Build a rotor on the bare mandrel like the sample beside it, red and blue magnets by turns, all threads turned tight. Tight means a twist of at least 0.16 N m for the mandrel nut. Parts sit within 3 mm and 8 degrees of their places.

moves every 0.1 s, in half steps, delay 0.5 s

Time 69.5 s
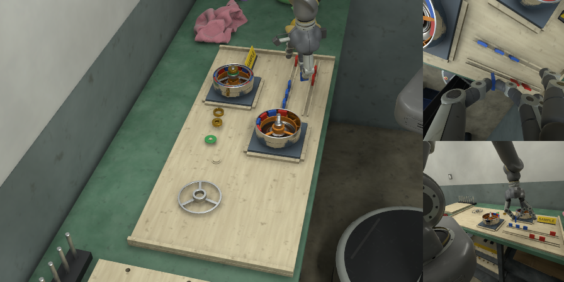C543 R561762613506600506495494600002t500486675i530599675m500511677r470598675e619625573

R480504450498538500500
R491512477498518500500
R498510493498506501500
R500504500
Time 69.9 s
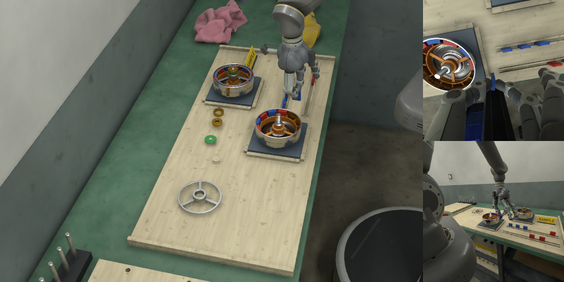C543 R552762589511599501552494585002t500486675i530597676m500511677r470595676e613627563

hold
hold
hold
R500504500503500497500
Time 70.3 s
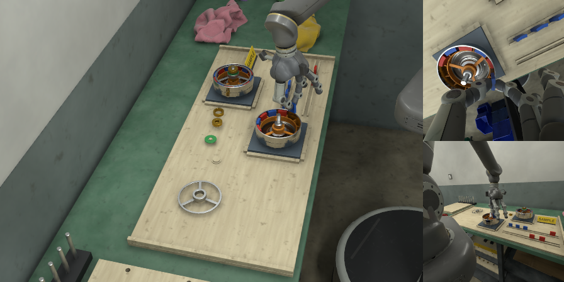C543 R548764579512599497571494570002t500486675i530597676m500511677r470595676e610629558

R500510500503500495500e483512485
R498522500
R498530501
R499524504
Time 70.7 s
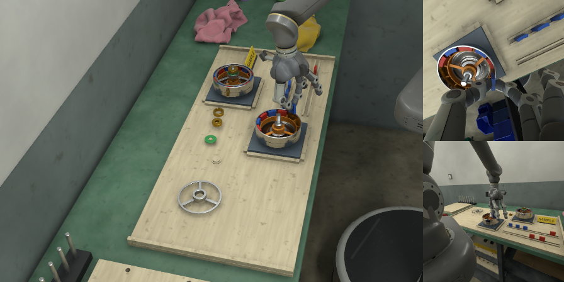C543 R548764579511599496571495570002t500486675i530597676m500511677r470595676e610629558

R499512504
R498506501
R500504500
R500504500
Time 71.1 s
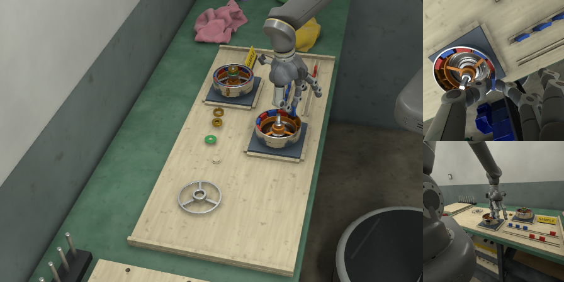C543 R548768579514599498571492570002t500486675i530597676m500511677r470595676e607631556

hold
hold
R500500500
hold
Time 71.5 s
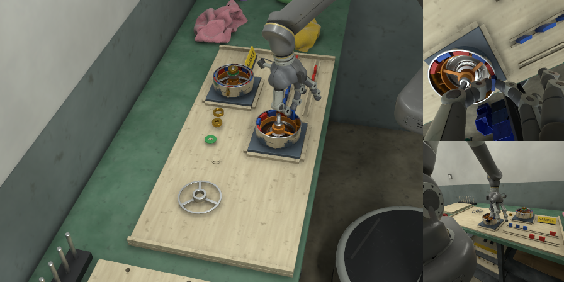C543 R547770579514599498571492570002t500486675i530597676m500511677r470595676e604633556

hold
hold
R500500500
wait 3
Rt500516493m500475488
Rt500505498m500492497
Rt500499500m500501500
Rt500498500m500502500
Rt500497500m500502500
Rt500496500i500502499m500504500r500502499
Rt500492500i500514492m500508500r500515492
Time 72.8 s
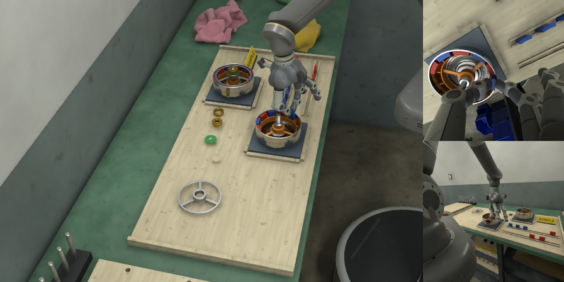C543 R547770579514599498571492570003t500486675i530597676m500512677r470595676e604632556

Ri500517490r500520489
Ri500516490r500520488
Ri500513490r500515489
R500498500i500510492r500510492
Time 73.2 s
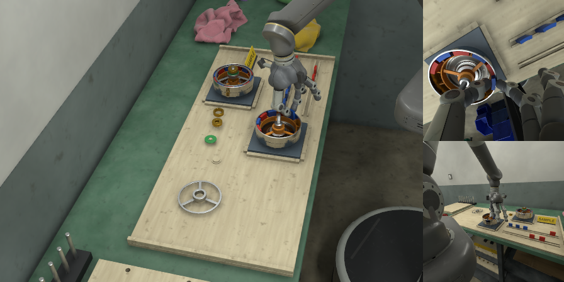C543 R547770579514599498571492570009t500483675i530597676m500515678r470595676e604633556

R500486500t500498501i500508493
R500478502500498500500t500498501r500505496
R502480515500490500500t500499500
R506488534502476500500
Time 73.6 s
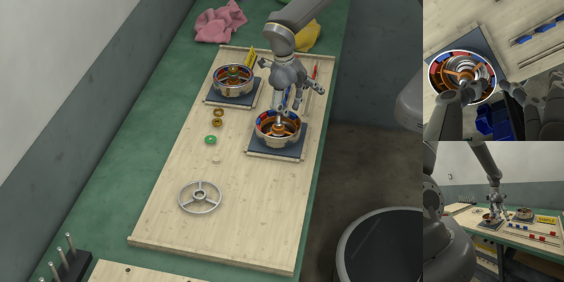C543 R548770580513599498571492570022t500477675i530613667m500522678r470614666e604632557

R510494566501456502500i500501499r500502498
R516498593501438502500
R519498612501428504500
R520500618501422504500r500503497
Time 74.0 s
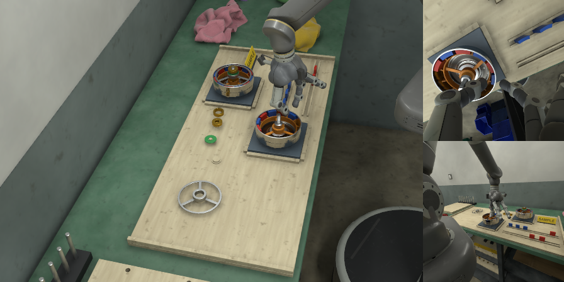C543 R547767580513599498570492571024t500475676i530623658m500522678r470623659e606631557

R520500616499422504500
R521500615499424504500
R520498610501426504500
R518498608501428504500
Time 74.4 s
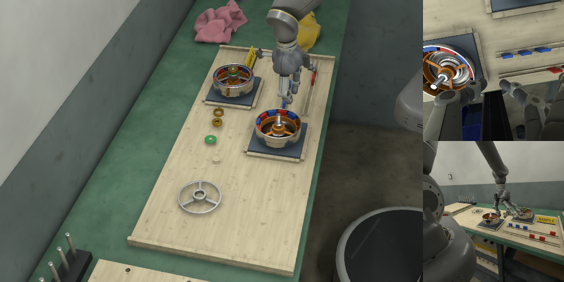C543 R550766596511599504538492592024t500475676i530624657m500522678r470622659e608630562

R519498606499430504500
R519500606497430503500
R519504606498430501500
R517510605498430501500
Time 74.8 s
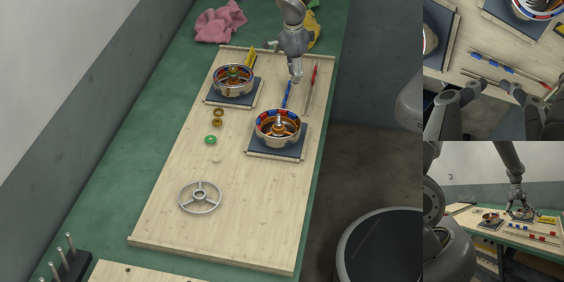C543 R555766622505600508480493598024t500475676i530625657m500522678r470622659e611629576

R516518601497434503500
R514536590498442501500
R513550573498454501500
R506544541500472502500
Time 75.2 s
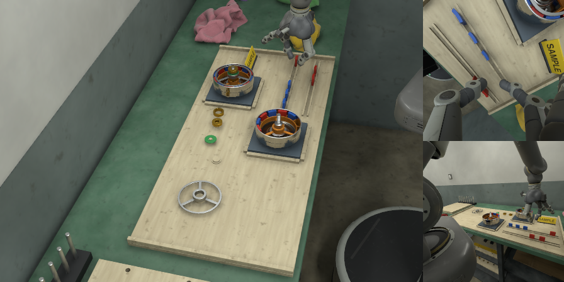C543 R559766646498600507432494573024t500475676i530625657m500522678r470622659e615630591

R502526515502488500500
R500508502502496500500
R500502500
hold
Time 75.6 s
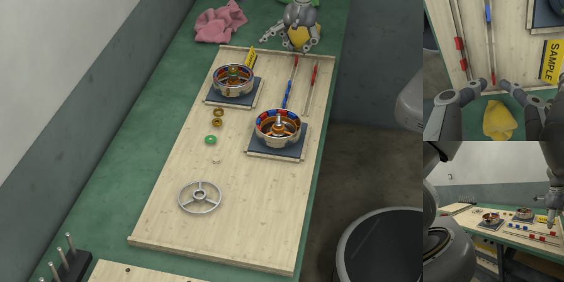C543 R562772667495600502406495534024t500475676i530625657m500522678r470622659e617637609

hold
R499514496500502500500t500504500m500495500r500502498
R499526496
R500528498t500504500m500495500
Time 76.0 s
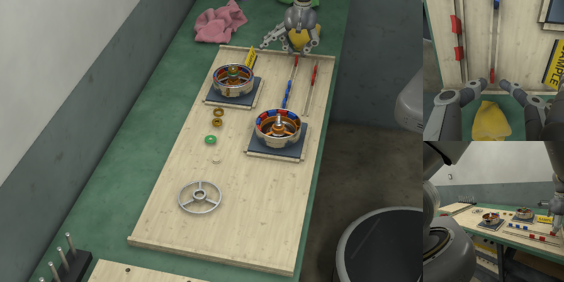C543 R563777671495600501403494525024t500475676i530625657m500522678r470622659e616642616

R500520498t500504500m500495500r500503497
Rt500504500m500495500
Rt500504500m500495500
R500500500t500504500m500495500
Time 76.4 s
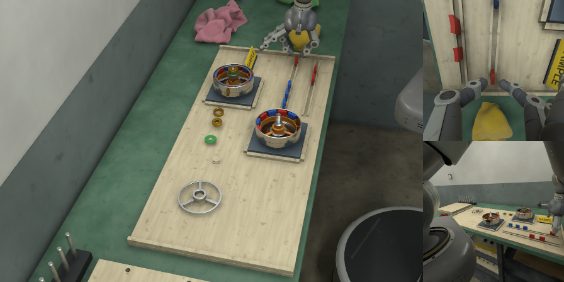C543 R563779670495600501404494526021t500476676i530625657m500520678r470622660e616643616

Rt500504500m500495500
Rt500501500m500498499
R500498500t500508497i500496503m500486493r500502498
R500484500t500517492i500493506m500473485r500498501
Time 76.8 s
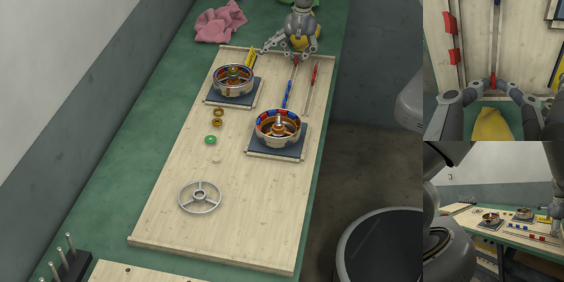C543 R563783670495600502404494526010t500481676i530625657m500514678r470621660e615645617

R499462496500502500500t500523488i500492506m500465479r500495504
R499436481502514500500i500492506m500466480r500494505
R498420460502530500500i500492506r500495503
R493428430500552498500i500492505r500496502
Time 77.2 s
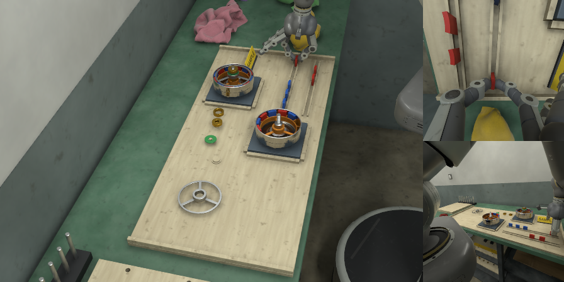C543 R563783670495600502404494526006t500483676i530624657m500512678r470621661e615645617

R490446407500570498500t500521490i500492505r500497502
R488468400501574496500i500492505r500492505
R489486402501574496500i500492505r500492505
R488498406501572496500i500492504r500495503
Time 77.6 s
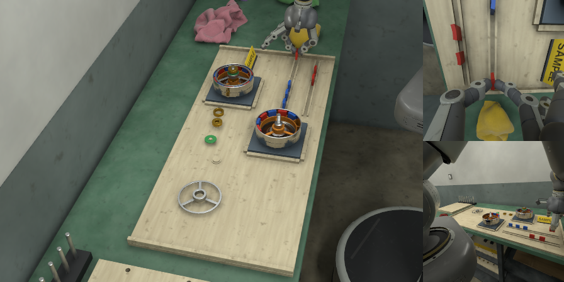C543 R562773667494600503406494533002t500485675i530615664m500510677r470612667e617640613

R488502406501574496500i500492504r500497501
R489502402501576496500i500493504r500498501
R490500401499576496500
R488500398499578498500r500496502
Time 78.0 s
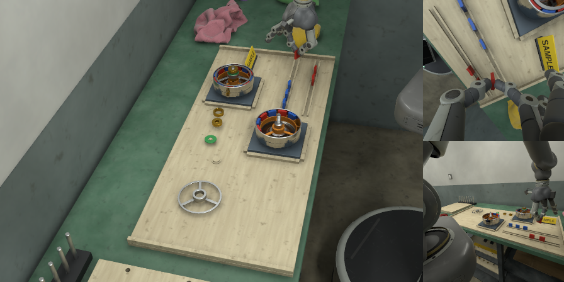C543 R561762650497600506430494571002t500485675i530607670m500510677r470608670e618630594

R487500396499582498500r500497501
R488500392499584496500
R489500388497586495500r500498501
R489502388497588497500r500497501
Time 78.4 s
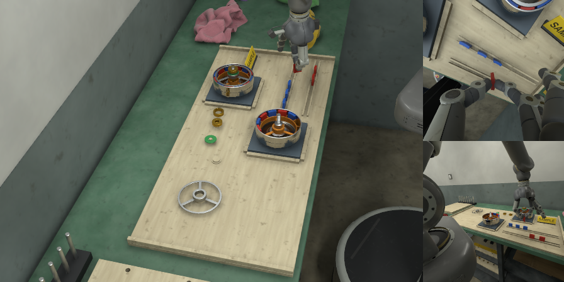C543 R558762626504600507486494599002t500485675i530596675m500510677r470601674e615627580

R487500387497590497500
R489500396496582499500
R491500411496570499500
R495504439496548499500
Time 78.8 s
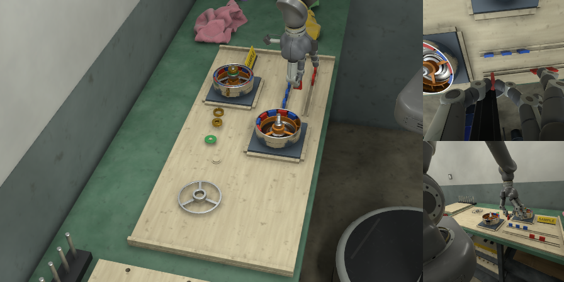C543 R555762602509600502548494588002t500485675i530595677m500510677r470598675e614627569

R497510470498524500500
R500512492500510500500
R500506500
hold
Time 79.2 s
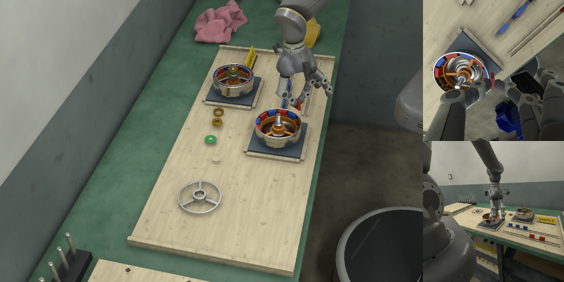C543 R553762578509599494591494541002t500485675i530595677m500510677r470595676e614626559

hold
hold
R502504500498502500500
R504510501
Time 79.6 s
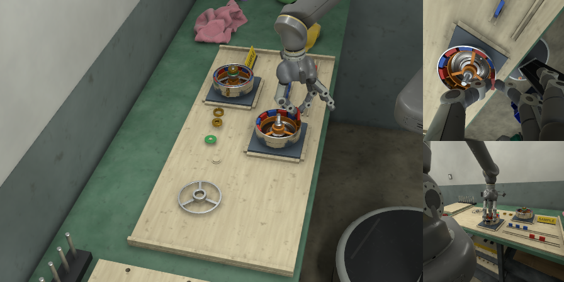C543 R552764572508599492597494524002t500485675i530595677m500510677r470595676e614627556

R502520500500502502500
R500528500
R500522502500500500500
R499512504
R499506504
R501506502
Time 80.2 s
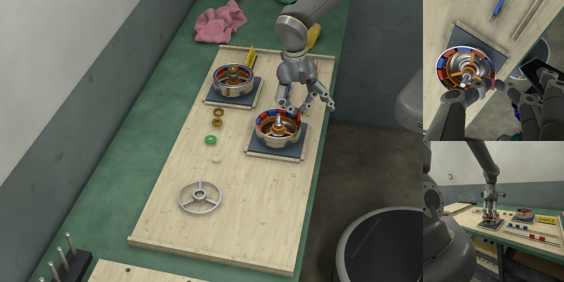C543 R552765572508599491597494524002t500485675i530595677m500510677r470595676e613627556

R500504500
hold
hold
R500500500
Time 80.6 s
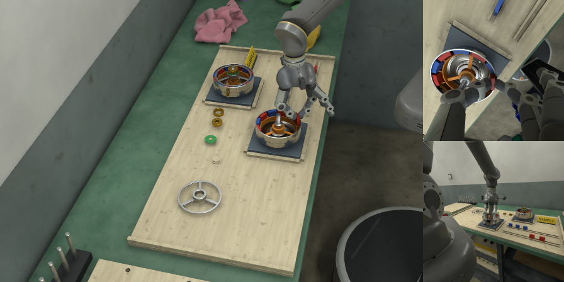C543 R552770573508599491597494523002t500485675i530595677m500510677r470595676e610629556

hold
hold
hold
hold
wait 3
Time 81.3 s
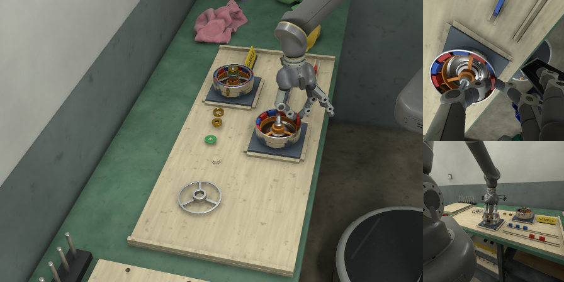C543 R552770573508599491597494523002t500485675i530595677m500510677r470595676e610629556

Rt500515493m500475488
Rt500505498m500492497
Rt500499500m500501500
Rt500498500m500502500
Rt500497500m500503500
Rt500496500i500502499m500504500r500502499
Rt500492500i500516491m500509500r500515492
Rt500494500i500519489r500520489
Ri500519488r500520488
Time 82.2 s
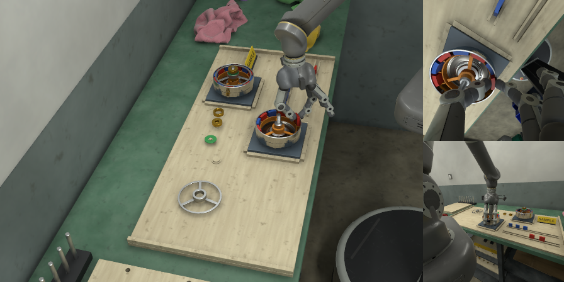C543 R552770573508599491597495523006t500483675i530595677m500513678r470595676e610629556

Rt500499501i500515489r500515489
R500496500i500511491r500510492
R500486500i500507494r500506494
R501480502i500504497r500504497
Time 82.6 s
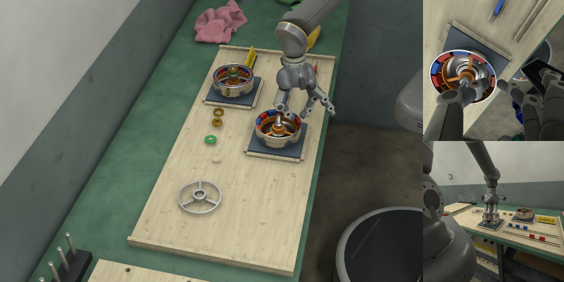C543 R552770573508599491597495523018t500478675i530603672m500519678r470603672e610629556

R501482513500502500500
R501488529502508500500
R499494560504514501500
R499498586504520501500
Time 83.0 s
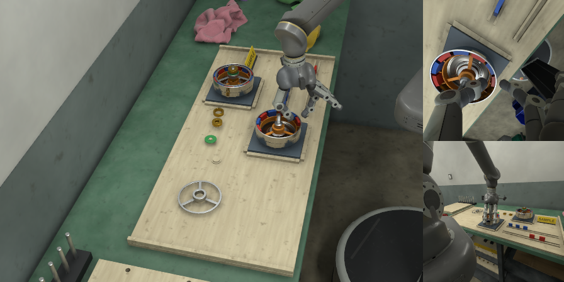C543 R552770573508599491597494523024t500476676i530622659m500522678r470622659e610629556

R500500605504524499500
R500500615506526500500
R500500615506528500500
R502502616506528500500
